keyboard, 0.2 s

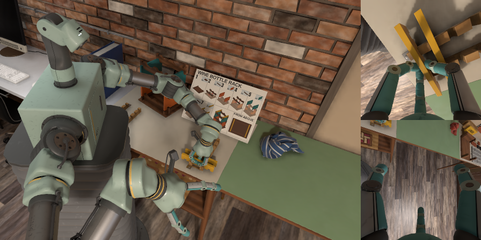R 69 623 405, 60 75 29, 60 -18 -78, 142, tips 0 -82 147, 71 41 147, -71 41 147. L 149 983 857, -14 99 7, 46 0 89, 5, tips 0 16 145, 5 -6 142, -6 -6 142. Base. Camera 1020, 4 64 76, 100 -6 0

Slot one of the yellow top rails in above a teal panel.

L> r34 w1 z7
